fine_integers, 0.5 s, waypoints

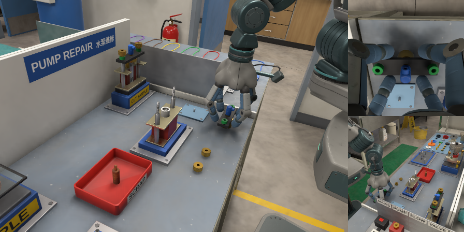R 409 103 39, 0 -1 -100, 53 85 -1, 57, tips 0 -38 158, 38 0 158, 0 38 157, -39 0 157. Camera 186 699 408, 47 -70 -54, -80 -60 7
40929,10288,3906,-8689,-30183,93,5722,0,-3796,15779,3838,0,15752,0,3826,15717,-3854,0,15747

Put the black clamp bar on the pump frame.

40921,10267,3915,-8693,-30181,87,4136,0,-2953,15789,2975,0,15758,0,3118,15764,-3190,0,15752
